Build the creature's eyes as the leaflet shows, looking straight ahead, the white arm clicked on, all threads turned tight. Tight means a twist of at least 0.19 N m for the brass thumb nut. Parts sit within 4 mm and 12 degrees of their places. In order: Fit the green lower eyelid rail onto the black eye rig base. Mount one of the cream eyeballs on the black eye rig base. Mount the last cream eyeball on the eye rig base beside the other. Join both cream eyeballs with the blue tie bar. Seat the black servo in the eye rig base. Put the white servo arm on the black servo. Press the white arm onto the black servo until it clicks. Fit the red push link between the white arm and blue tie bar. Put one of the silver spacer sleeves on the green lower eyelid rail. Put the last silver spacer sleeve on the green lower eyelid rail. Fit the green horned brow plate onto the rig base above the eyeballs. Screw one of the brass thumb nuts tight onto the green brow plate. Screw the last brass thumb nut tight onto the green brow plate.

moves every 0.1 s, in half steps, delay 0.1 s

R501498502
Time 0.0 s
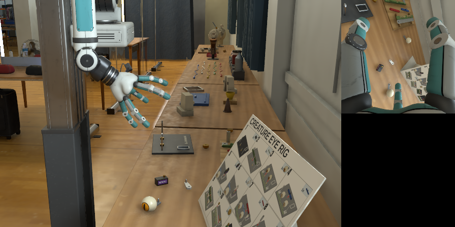C515 R485572554576562519527497404158t500410647i585472647m553573647r447573647l415472647e437431553

B499498500
B496492500
R498500501 B491483500
B487475500
B484468500
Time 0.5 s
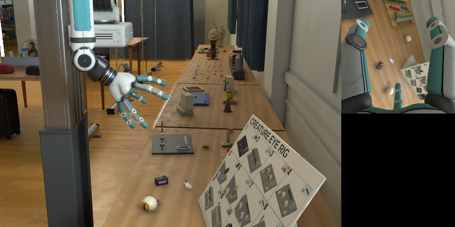C515 R483571550576562519527496404158t500410647i585472647m553573647r447573647l415472647e435431549

B481463500
B480460500
B479459500
B478458500
B479459500
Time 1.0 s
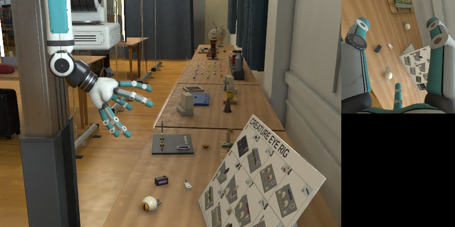C515 R472572528576562519527497404158t500410647i585472647m553573647r447573647l415472647e425431529

B481462500
B483467499
B486473499
B490480500
B494488501
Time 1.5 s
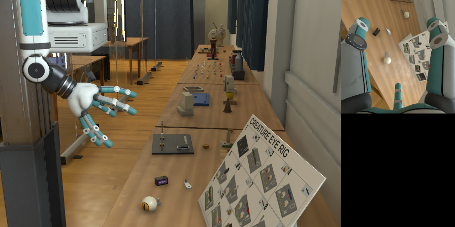C515 R462572509576562519527497404158t500410647i585472647m553573647r447573647l415472647e415431509

hold
hold
hold
hold
R500500497
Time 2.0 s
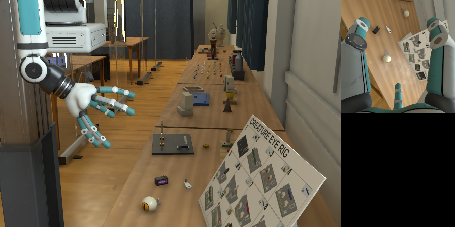C515 R462571508576562519527497404158t500410647i585472647m553573647r447573647l415472647e414431506

hold
hold
hold
R505498506503498503500t500502500i498501500m499498500r501498500l502501500
R510498512507496505500t500505500i495502500m497496500r503496500l505502500
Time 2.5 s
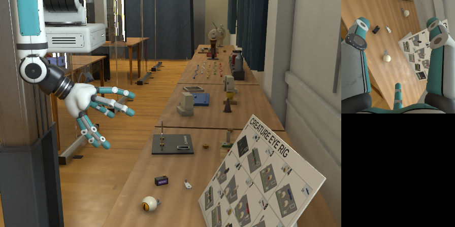C515 R462572507576562520527497404158t500410647i585472647m553573647r447573647l415472647e414431506

R518498519510494509500t500508500i492503500m495493500r505493500l508503500
R524498522514492514500t500510500i491503500m494492500r506492500l509503500
R526498528514492517500t500510500i490503500m494492500r506492500l510503500
R527498529514492520500t500507500i490503500m494492500r506492500l510503500
R527498529515492521500t500506500i490503500m494491500r506491500l510503500
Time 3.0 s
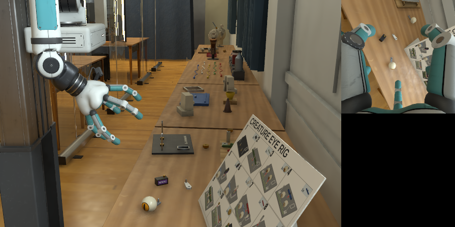C515 R467571513566568532533512406136t500424647i572477647m545562647r455562647l428477647e422429508

R526498528514492523500t500505500i490503500m494491500r506491500l510503500
R526496528511492522500t500506500i490503500m494491500r506491500l510503500
R527496527508494525500t500507500i490503500m493491500r507491500l510503500
R527496527506494526500t500508500i489503500m493491500r507491500l511503500
R530494527503496526500t500508500i489504500m493491500r507491500l511504500
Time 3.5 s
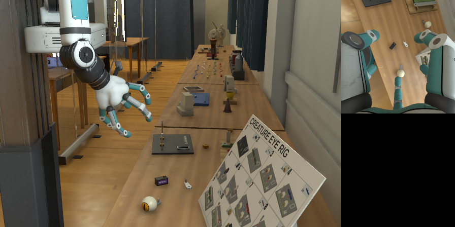C515 R474571521547577543534530411108t500433647i557481647m535548647r465548647l443481647e435425515

R530494527502498527500t500509500i489504500m493491500r507491500l511504500
R532492526499498527500t500509500i489504500m493491500r507491500l511504500
R536492525496498527500t500509500i489504500m493491500r507491500l511504500
R539490525493500526500t500509500i489504500m493490500r507490500l511504500
R545488525488502526500t500510500i489504500m493490500r507490500l511504500
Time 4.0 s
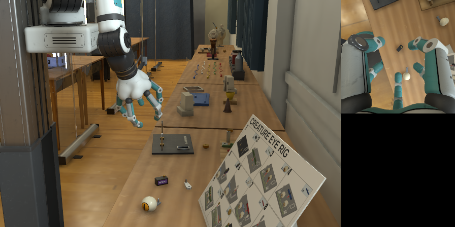C515 R483570527524587543528537411077t500447647i541487647m525535647r475535647l459487647e447420526

R549484527485504523500t500510500i489503500m493490500r507490500l511503500
R557480531481506518500t500511499i494502499m496495499r504495499l506502499
R564476533479506515500t500511499i494502499m497495499r503495499l506502499
R569472539478508511500t500511500
R573470544477510506500t500503499i495501498m497496498r503496498l505501498
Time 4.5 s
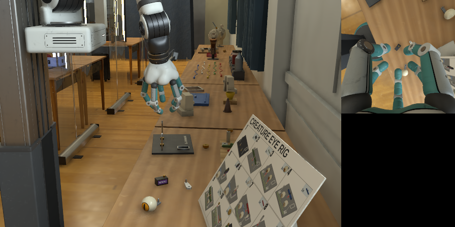C515 R499565535509596527517525405048t500464646i529491646m518524646r482524646l471491646e456414543

R571468548480510501500t500513494i479507490m487482490r513482490l521507490
R568466550482510497500t500502500i500500501m500500501r500500501l500500501
R565466553484510493500t500501502
R563466557488510489500t500498503
R560464559491510486500
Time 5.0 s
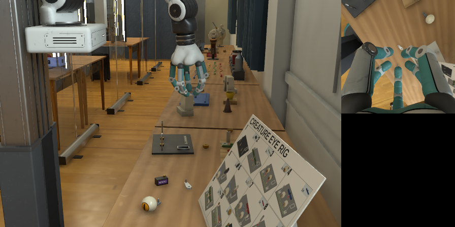C515 R518557549512599508509507401038t500470646i524492646m515520646r485520646l476492646e459409560

R554464562493508485500
R548464567496508485500
R543464571498508486500
R545464569501506486500
R546468568501506486500
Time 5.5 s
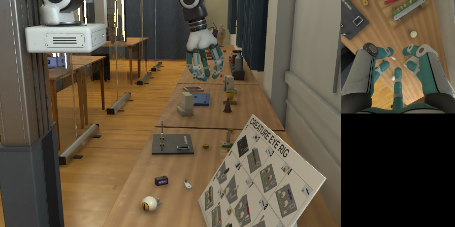C515 R534547567525597501501501400041t500471646i527491647m517523647r483523647l473491647e456406572

R551476567502506490500
R558482566504506492500
R561486564505506493500
R561490564505506496500
R561492564506508498500
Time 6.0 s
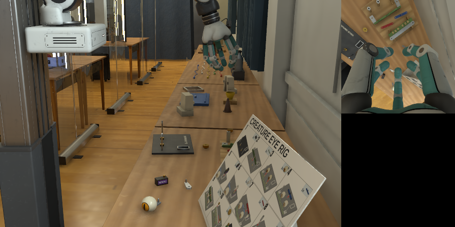C515 R550542586532595502496504400041t500471646i527491647m517523647r483523647l473491647e459407580

R562492563506508498500
R563494560506506498500
R563496560507506499500
R558496554507506499500
R550496544506504498500
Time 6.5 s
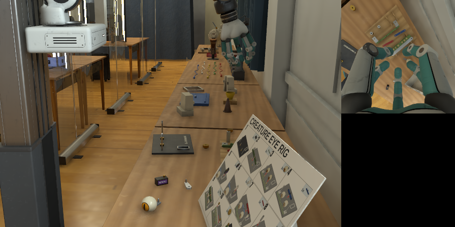C515 R568541604533594505489509401041t500471646i527491647m517523647r483523647l473491647e469415587

R537498532504502499500
R522498521503502500500
R510496509
hold
R497498497
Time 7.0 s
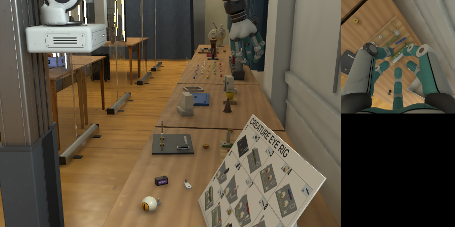C515 R576541611533594506487511402041t500471646i527491647m517523647r483523647l473491647e474421591

hold
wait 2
R497496497
R496496495
R496496495
hold
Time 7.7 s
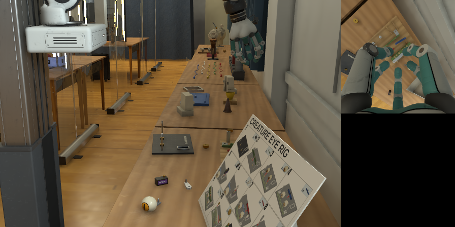C515 R576541611533594506487511402041t500471646i527491647m517523647r483523647l473491647e474420590

hold
hold
R497502497
R497510497e500514500
R497520497e500524500
R499526498e500532500
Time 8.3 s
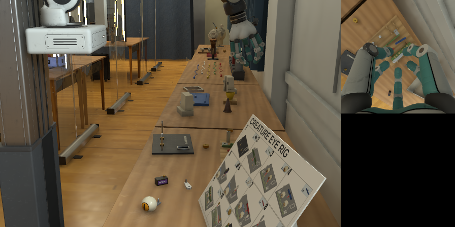C515 R575543610533594506487511402041t500471646i527491647m517523647r483523647l473491647e474421590

R499532498e500538500
R496542498e501544502
R496548498e504546502
R499548498e506546501
R499542498e503544500
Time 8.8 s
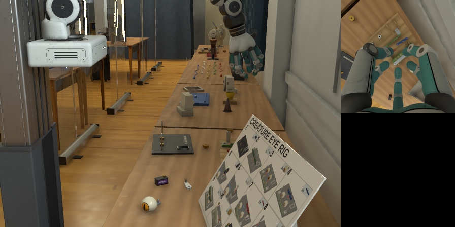C515 R575554610533594506487511402041t500471646i527491647m517523647r483523647l473491647e475432591

R497536497e500542500
R497540497e500542500
R497538497e502542499
R499538498e500542500
R499540498e500542500
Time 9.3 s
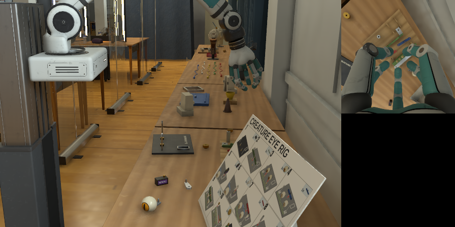C515 R576566610533594506487511402041t500471646i527491647m517523647r483523647l473491647e475444591

R497538497e500542500
R497538497e500542500
R497538497e500542500
R499540498e501542502
R499538498e501540502
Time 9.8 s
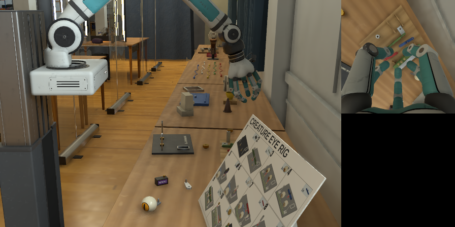C515 R575578610533594506487511402041t500471646i527491647m517523647r483523647l473491647e475455590

R497536500e500538500
R496534498e500538500
R497536497e500540500
R497538497e502542499
R499538498e502542499
